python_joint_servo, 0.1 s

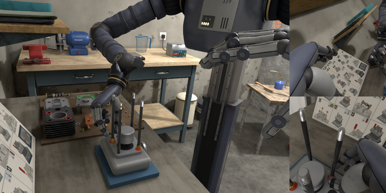R joints 50 44 -82 111 15 -55 106, 519 -84 955, 10 45 -88, 98 -21 0, 9, tips 15 30 124, 15 64 126, 6 44 74, -10 40 66, -21 39 60. L joints 55 38 -23 56 120 -96 -75, 594 260 1190, 3 -64 -76, -4 76 -65, 96, tips 15 12 123, 21 -106 124, 4 -106 125, -13 -107 122, -28 -104 102. Torso joints 838. Base. Camera 895 335 1286, -72 -58 -36, -65 76 7
right.servo_j([0.872, 0.766, -1.439, 1.940, 0.267, -0.965, 1.845])
right.gripper.move(0.009)
right.move_thumb(0.015, 0.030, 0.124)
right.move_index(0.015, 0.064, 0.126)
right.move_middle(0.006, 0.044, 0.074)
right.move_ring(-0.010, 0.040, 0.066)
right.move_little(-0.021, 0.039, 0.060)
left.servo_j([0.967, 0.665, -0.396, 0.977, 2.095, -1.674, -1.316])
left.gripper.move(0.096)
left.move_thumb(0.015, 0.012, 0.123)
left.move_index(0.021, -0.106, 0.124)
left.move_middle(0.004, -0.106, 0.125)
left.move_ring(-0.013, -0.107, 0.122)
left.move_little(-0.028, -0.104, 0.102)
torso.move(0.838)
base.move(0.000, 0.000, 0.000)

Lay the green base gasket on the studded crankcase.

right.servo_j([0.891, 0.790, -1.427, 1.974, 0.301, -0.982, 1.829])
left.servo_j([0.967, 0.665, -0.396, 0.976, 2.095, -1.674, -1.316])
